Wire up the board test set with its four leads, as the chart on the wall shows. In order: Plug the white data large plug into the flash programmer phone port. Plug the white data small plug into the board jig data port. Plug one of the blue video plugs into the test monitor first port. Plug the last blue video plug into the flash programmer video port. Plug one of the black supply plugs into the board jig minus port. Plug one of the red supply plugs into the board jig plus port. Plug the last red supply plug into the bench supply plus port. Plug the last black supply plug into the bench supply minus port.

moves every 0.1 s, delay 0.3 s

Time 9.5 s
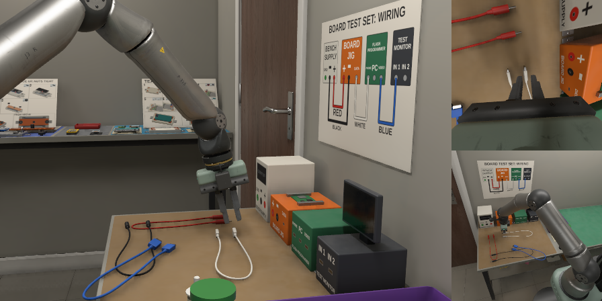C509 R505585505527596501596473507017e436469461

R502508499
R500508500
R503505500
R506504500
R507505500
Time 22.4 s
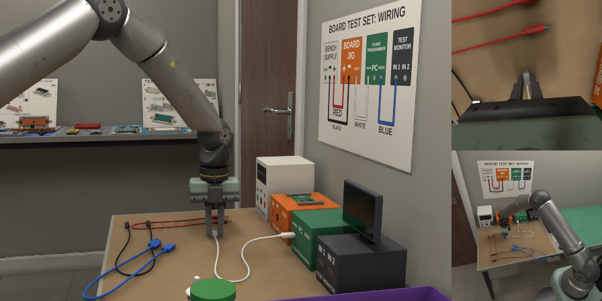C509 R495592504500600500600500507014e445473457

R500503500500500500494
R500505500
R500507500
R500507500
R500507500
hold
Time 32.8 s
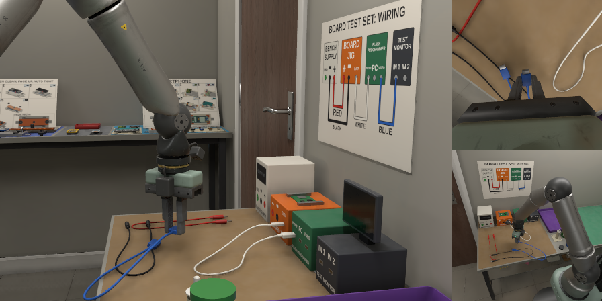C509 R476580478500600500589500455019e429452446

R544500468499523500500e522510492
R545500468500524500500
R546500467500524499500
R545500468500524499500
R545501469500523500500
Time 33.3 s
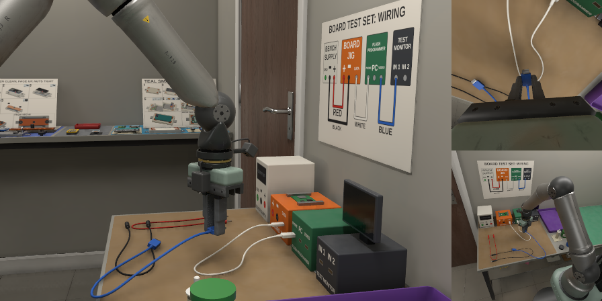C509 R498576462499600500564500423019e436454440

R542503471500520500500
R538505474500517499500
R531509481500512499500
R525513489500506500500
R519513496500502499500
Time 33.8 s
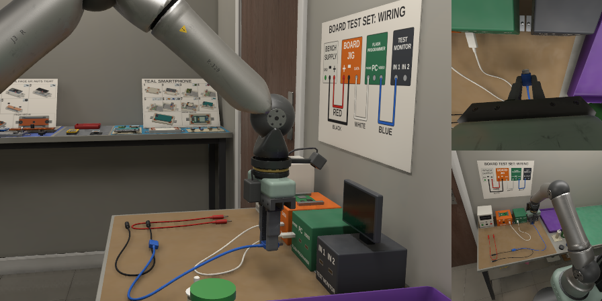C509 R522577445499600500526500404019e450463437

R515511500
R509506502
R505503501
R503500501500500500500
hold
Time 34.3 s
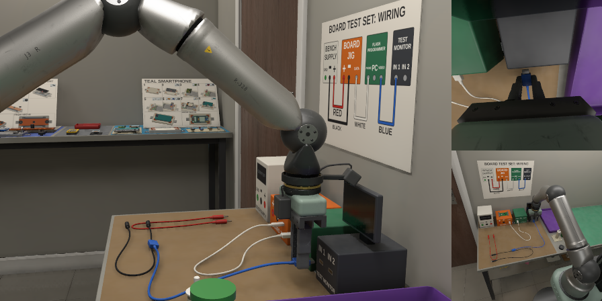C509 R534583440500600500518500402019e459473435

hold
hold
R502500500
R503500501
R504501501
R505501501
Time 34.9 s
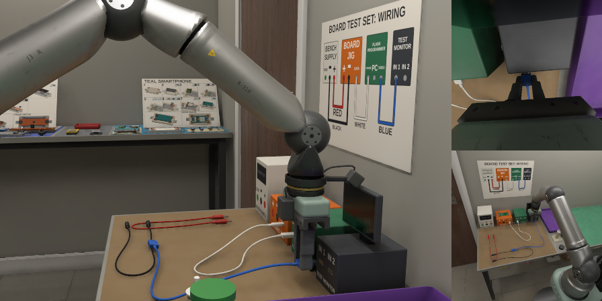C509 R535584441500600500518500402019e460475436

R506500501
R506499501
R508500501
R510500502
R511500503
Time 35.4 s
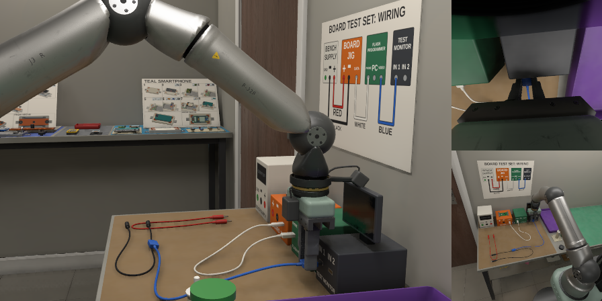C509 R537584441499600500518500402019e461477436

R512500503
R510500502
hold
R506500501
R503500501
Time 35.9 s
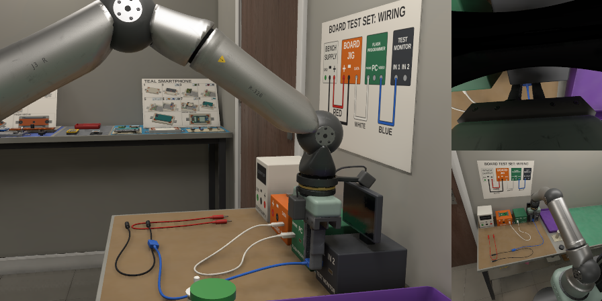C509 R539584441497600500518500402019e463480436

R501500500
R499500500
hold
hold
R499500500500500500512
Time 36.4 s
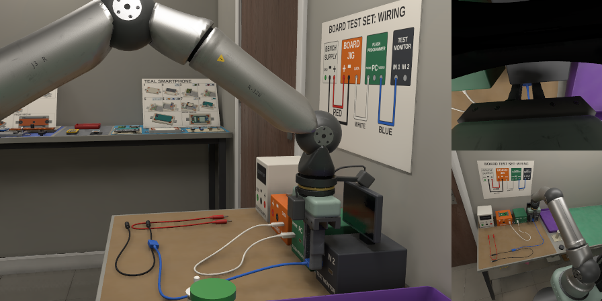C509 R539584441499600500518500402019e462479436

hold
hold
hold
R500499500
R500497500
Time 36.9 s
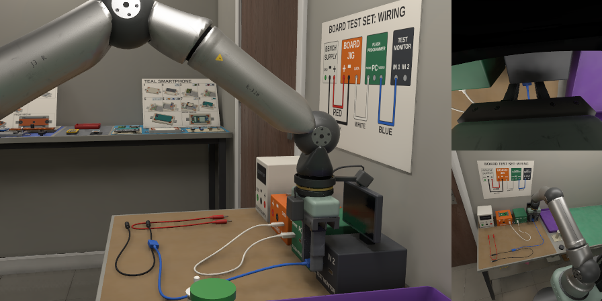C509 R539584441500600500518500402031e462478436

R499494500
R494485499
R488478500500498500497
R478478505500492500500
R467483511500486500500
R459489519500479500500
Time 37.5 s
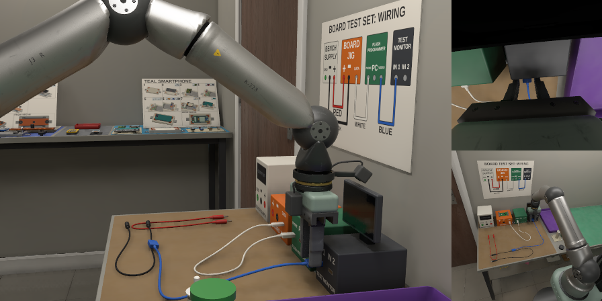C509 R538580441500600500518500402031e460475435

R455496524499474501500
R454500528499471501500
R454500530500470500500
R455500530500469500500
R455501530500469500500
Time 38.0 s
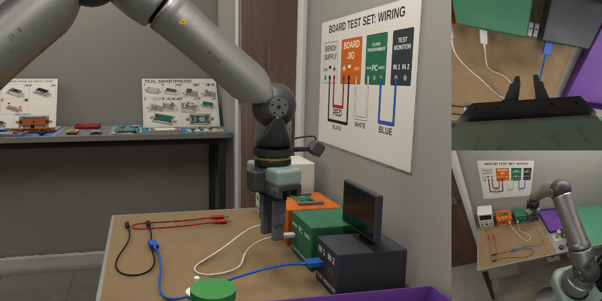C509 R519573449500600500548500412028e447461436

R455501530500470500500
R455501531500470501500
R456501531500470501500
R456501530500470500500
R457502529500471500500
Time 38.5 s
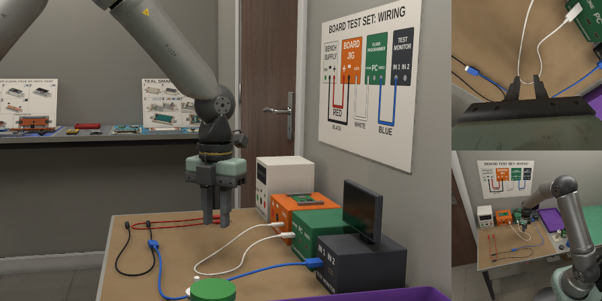C509 R494573466501600500589499454028e434452438

R459505527500472500500
R467510522500475500500
R475514516500480500500
R484513511500487501500
R491508506500493501500
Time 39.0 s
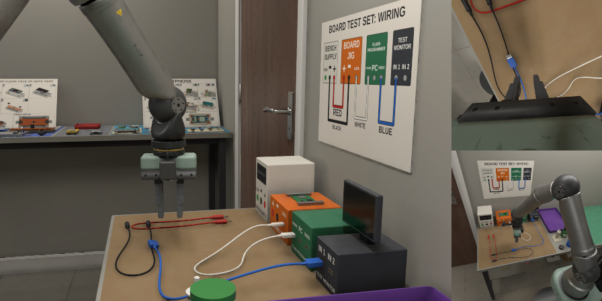C509 R470574483501600500600499510028e426448441

R496504502500496500500
R498503501
hold
hold
hold
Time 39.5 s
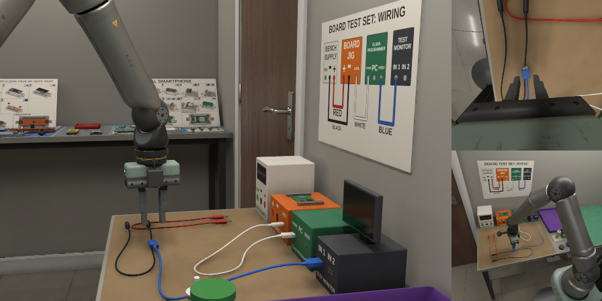C509 R462580488500600500595500533028e426450444

R501508497500500501500
R501517494500499503500
R501521494499499504500
R501519496499500503500
R500516498
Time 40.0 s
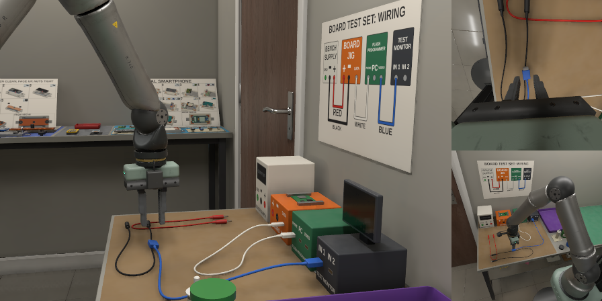C509 R462581488500600500594500533028e427451445

R500512499
R500509500
R500506500
R500503500
hold
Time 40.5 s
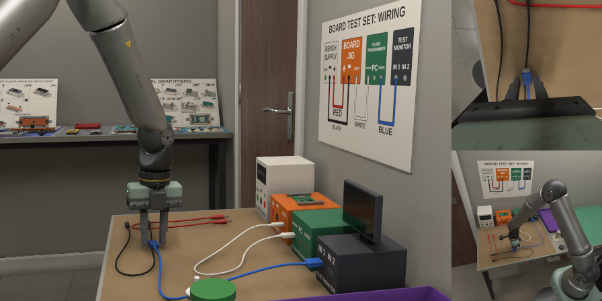C509 R462591486495600499594505533028e434457448

R500501500500500500472
hold
hold
hold
hold
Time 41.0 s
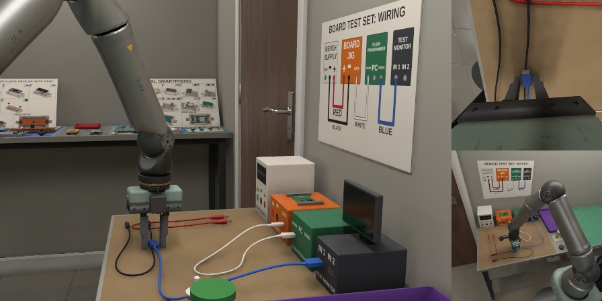C509 R462593486496600499594505533021e434457449

hold
R500496500
R501491499
R505482498500504500500
R510474496500508499500
R517470492500513499500
R525472489500518498500
R535481486500526497500
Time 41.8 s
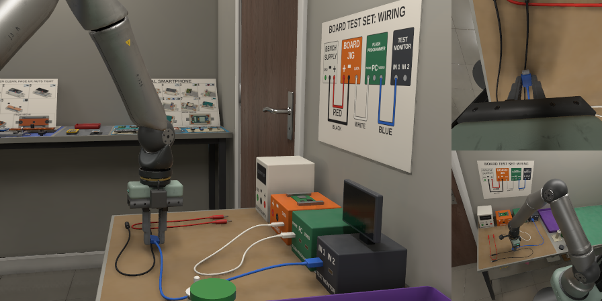C509 R463588486495600499595505531020e433455447

R542491483500534496500
R548497480499539496500
R550499479498541495500
R551501479498542495500
R550501478497542496500
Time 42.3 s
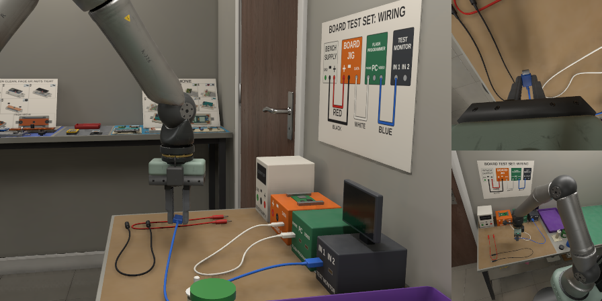C509 R479576479500600500599500488020e430451441

R550500477496541496500
R548500478496539497500
R544503480496534498500
R540507483497528498500
R532511488498518499500
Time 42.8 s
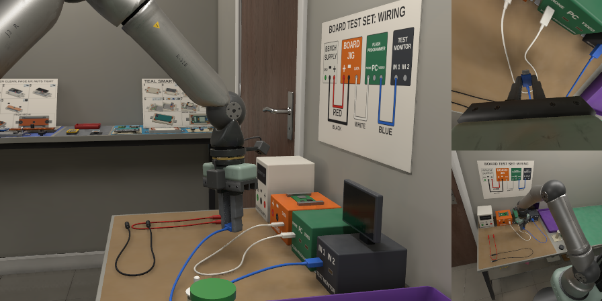C509 R507576466505600492560491420020e438460448

R525513493499509499500
R519513498499504499500
R514510501
R509506502
R505503502
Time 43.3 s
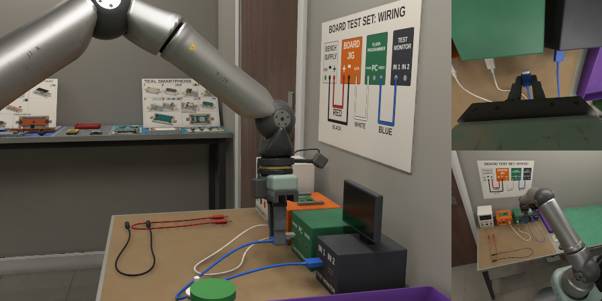C509 R527581458502599485519485403020e450474452

R503501501
hold
hold
hold
R501500500501500501500
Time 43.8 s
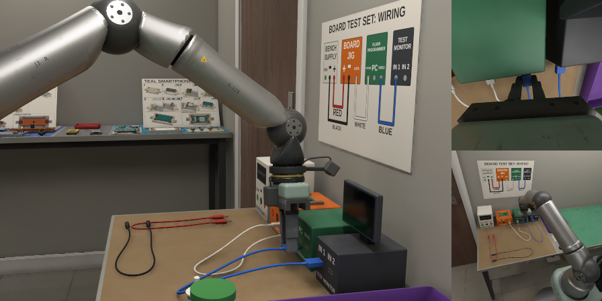C509 R532584458502599485518484403020e454479452

R503500500501501502500
R504501500
R504501501500500501500
R506500501
R507500501
R508499502
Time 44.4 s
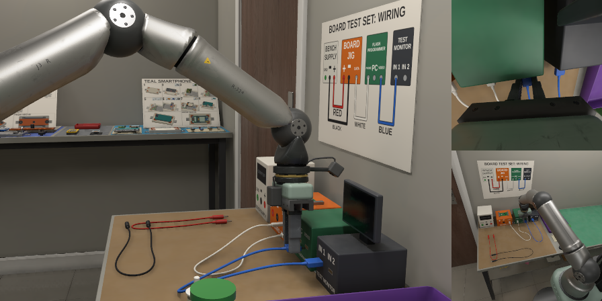C509 R533584458500599485517486403020e455481452

R509499502
R512500502
R513500502
R510500502
hold
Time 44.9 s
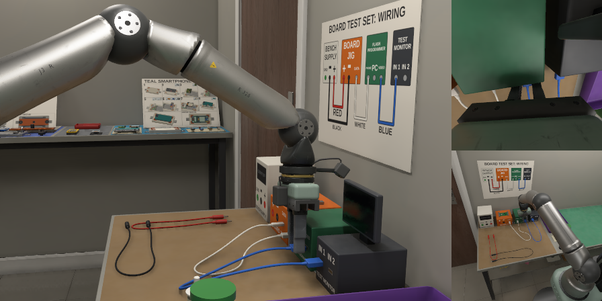C509 R535584459498599485518486403020e458484451

R506500501
R503500500
R501500500
R500499500
R499499500
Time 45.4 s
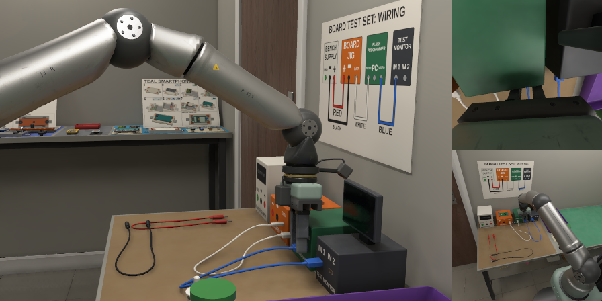C509 R536584459498599485518486403020e459485451

hold
hold
R500500500
hold
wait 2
R500500500500500500511
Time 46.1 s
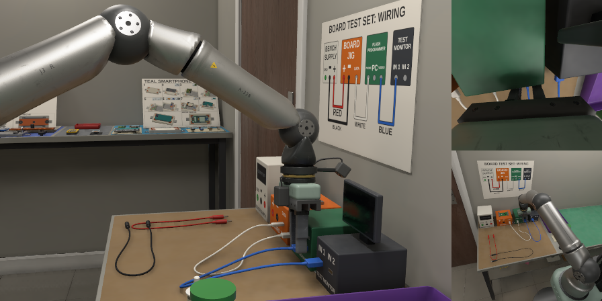C509 R536584459500599485518486403020e458484451

hold
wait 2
R499499500
R499496500
R497490499
R493481499500499500500
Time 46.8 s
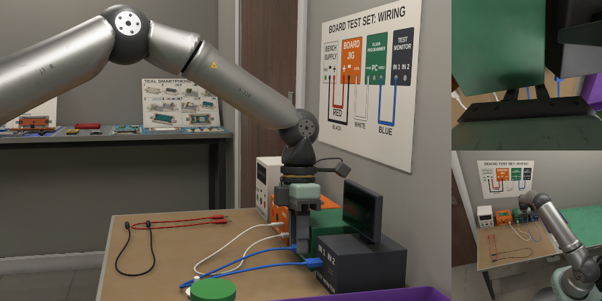C509 R536584459500599485518486403031e458484451

R485476502501496500490
R474478509501491498500
R465485517502485496500
R459492526503479496500
R458497531504476496500
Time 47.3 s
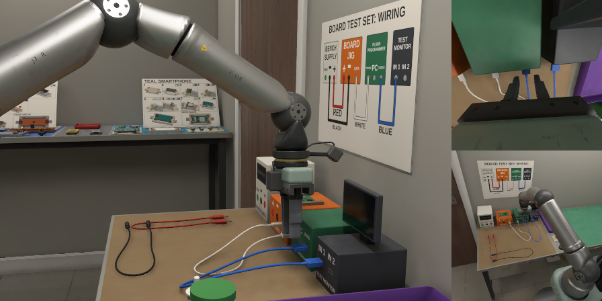C509 R531575460501599486522487403021e453477450

R458500535505474496500
R458501537506474496500
R457501537506475497500
R457500537506475498500
R457500537506475498500
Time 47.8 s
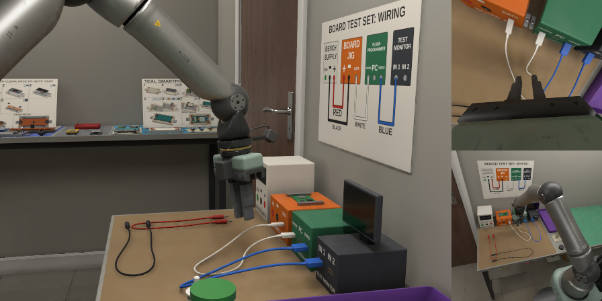C509 R508573476513599498560490421021e436460450

R457500537507475498500
R456500537507475499500
R457500536507475500500
R455501537507475501500
R456501536507476502500
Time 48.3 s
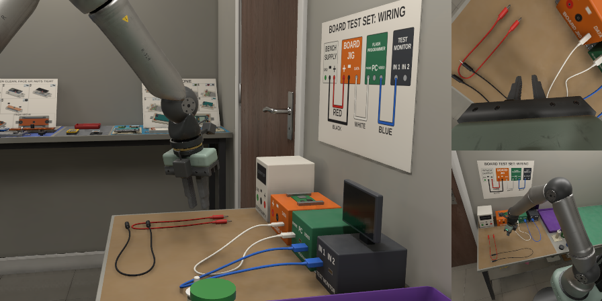C509 R484573497515597517590494457021e427452446

R459504533506477502500
R466509528505479502500
R474516521505482502500
R483518514504486502500
R490515508502491502500
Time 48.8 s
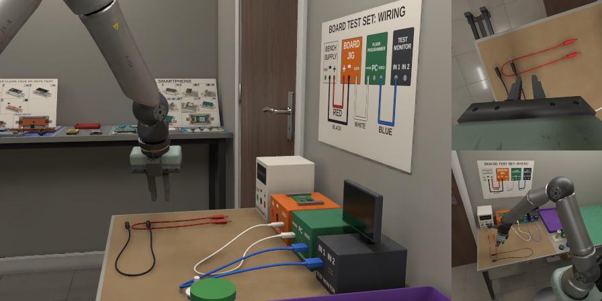C509 R461574517502595532600498502021e429451444

R495510505502495501500
R498505502501498501500
R499502500
R499501500500500500500
R500501500
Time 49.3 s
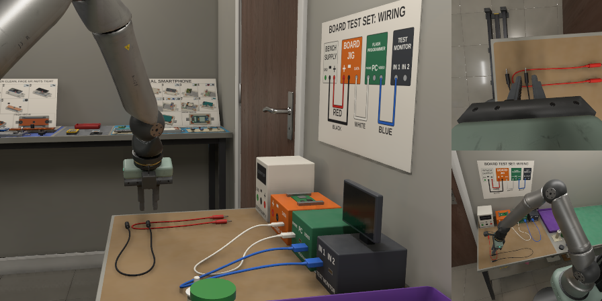C509 R454582523492593537598500521021e438458446

hold
hold
R500506499
R500512499
R500515499500499500500
R500514499
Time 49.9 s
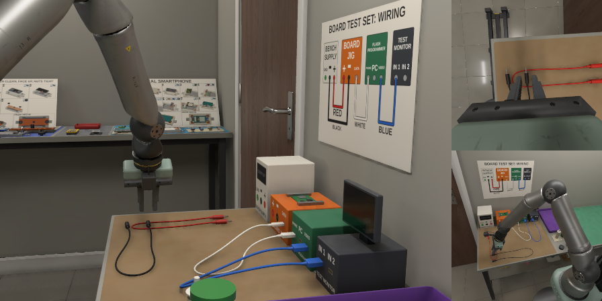C509 R454582523492593537598500521021e438459446

R500513499
R500511500
R500509500
R500506500
R500503500
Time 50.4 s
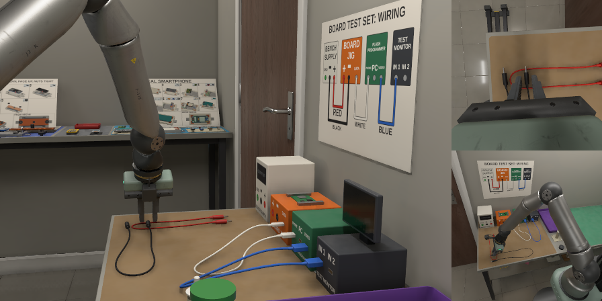C509 R454589522492593537598500522021e442463448

hold
R500501500500500500479
hold
hold
hold
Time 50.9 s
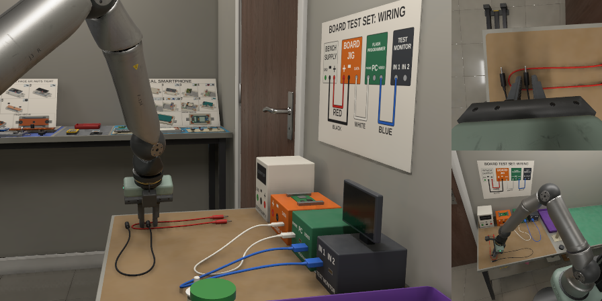C509 R454592522492593537597500522021e443465449

hold
hold
R501496500
R502490500500501500500
R506480498500504500500
R513472496500509500500
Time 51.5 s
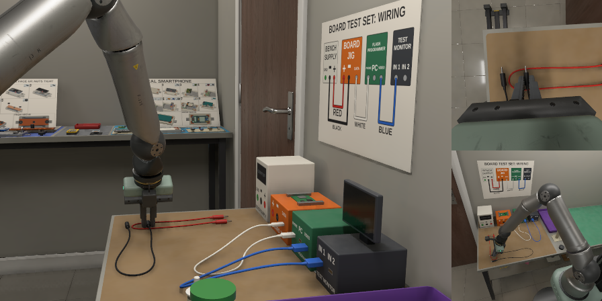C509 R454592522491593537597500522010e443465449

R522471494500516500500
R531475493500522500500
R542484491500531500500
R550493488500539500500
R554499487500543500500
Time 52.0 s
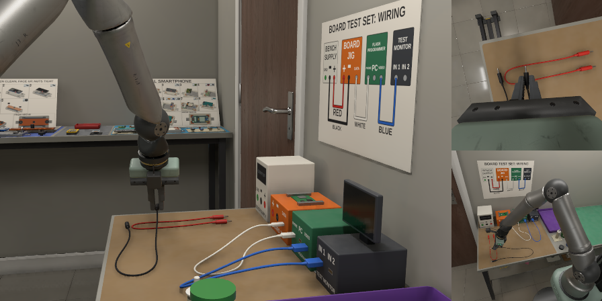C509 R461579520499593538600500503010e437457445

R556500486499544500500
R556500485499545500500
R554500485500544499500
R552502485500540499500
R548504486499534499500
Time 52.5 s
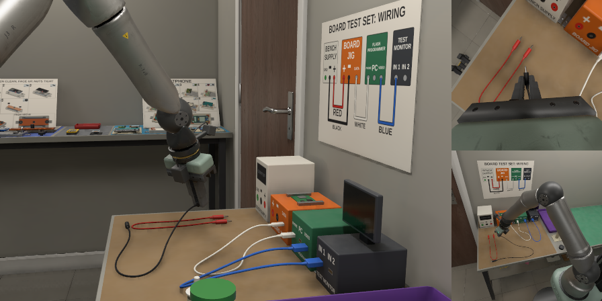C509 R490576513524593528574501433010e428456453

R540508490499523499500
R530511495500513499500
R523512498500506500500
R517512501500502500500
R511508501
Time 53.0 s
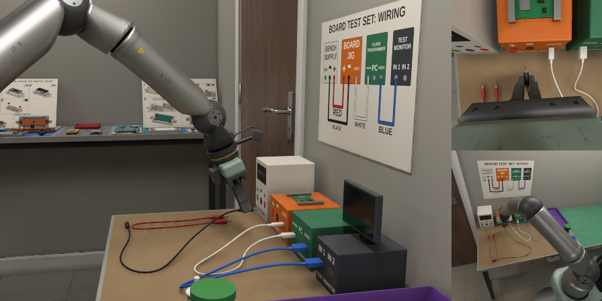C509 R515579506536593508522500402010e425470471

R506503501
hold
R501501500
hold
hold
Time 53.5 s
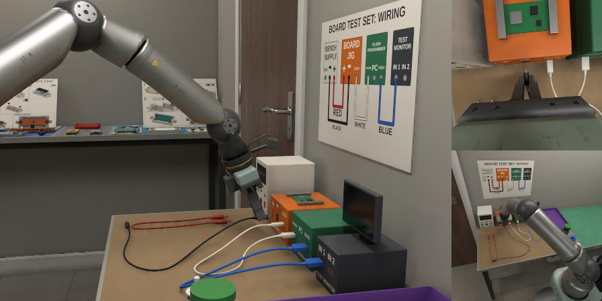C509 R522583506537593507518500402010e431477473

hold
R501500500
R503500500500501500500
R505501500
R506500501
R507500502
R507500502
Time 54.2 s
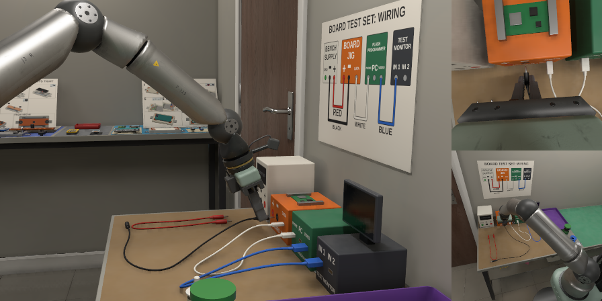C509 R523583506537593507518500402010e432478473

R509500502
R511500502
R511500502
R512500503
R510500502
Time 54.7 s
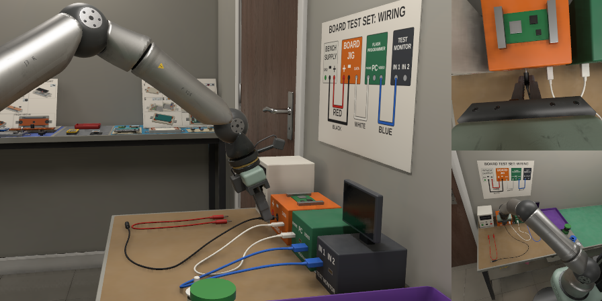C509 R526583506536593506517500401010e434480473

R508500502
R505500501
R501500500
R500500500
R499500500
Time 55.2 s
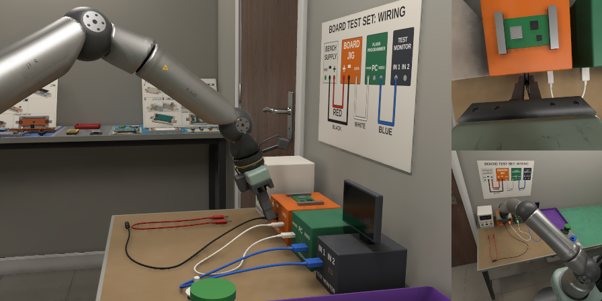C509 R528583507535594506517500402010e436482473

hold
hold
R499500500500500500512
hold
hold
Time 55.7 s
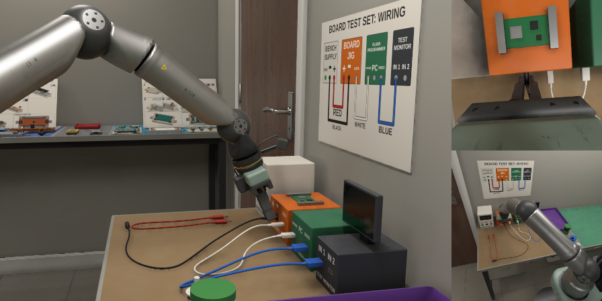C509 R528583507537593507518500402010e435481473

hold
R499498499
R498494499
R494486501
R488478503
R478479510500499500500
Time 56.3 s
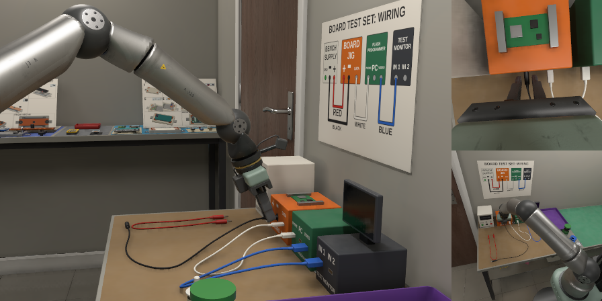C509 R527583507537593507518500402022e434480473

R466487522500498500500
R459495530499498500500
R459501533499498500500
R465509529500498500500
R473517522
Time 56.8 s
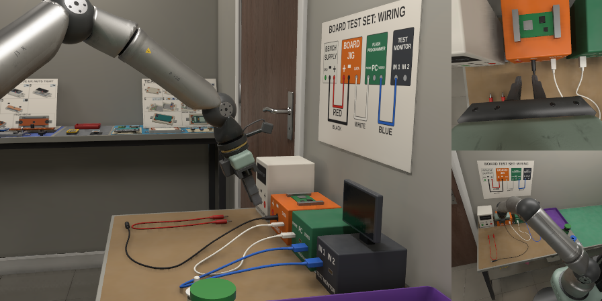C509 R517574512537593508519500402022e425473473

R482519514500499500500
R489517509
R495510505
R498504502
hold
